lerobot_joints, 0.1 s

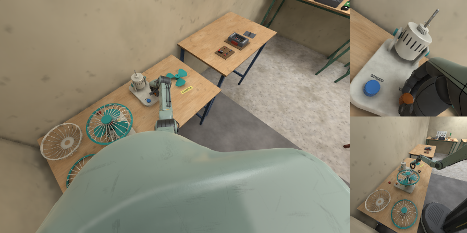R joints 19 31 56 21 -56 -36, 749 -149 61, 0 0 -100, 98 18 0, 21, tips 20 35 149, 30 75 149, 8 76 150, -13 52 67. Torso joints 694. Base. Camera 88 -26 915, 42 -19 -89, -40 -92 0
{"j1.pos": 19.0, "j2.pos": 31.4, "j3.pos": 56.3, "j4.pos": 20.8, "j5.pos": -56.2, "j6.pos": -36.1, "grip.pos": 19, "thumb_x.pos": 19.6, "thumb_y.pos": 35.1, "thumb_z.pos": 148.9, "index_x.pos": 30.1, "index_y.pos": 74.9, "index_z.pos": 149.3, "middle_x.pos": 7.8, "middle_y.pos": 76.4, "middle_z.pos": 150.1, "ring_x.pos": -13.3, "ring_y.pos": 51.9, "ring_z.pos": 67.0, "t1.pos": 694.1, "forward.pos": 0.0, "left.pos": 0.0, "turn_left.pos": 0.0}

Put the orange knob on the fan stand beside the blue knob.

{"j1.pos": 19.0, "j2.pos": 31.5, "j3.pos": 55.2, "j4.pos": 21.1, "j5.pos": -55.2, "j6.pos": -36.5, "grip.pos": 6, "thumb_x.pos": 20.3, "thumb_y.pos": 49.7, "thumb_z.pos": 145.3, "index_x.pos": 29.1, "index_y.pos": 68.7, "index_z.pos": 147.4, "middle_x.pos": 7.6, "middle_y.pos": 68.4, "middle_z.pos": 147.0, "ring_x.pos": -13.3, "ring_y.pos": 52.0, "ring_z.pos": 67.0, "t1.pos": 694.1, "forward.pos": 0.0, "left.pos": 0.0, "turn_left.pos": 0.0}
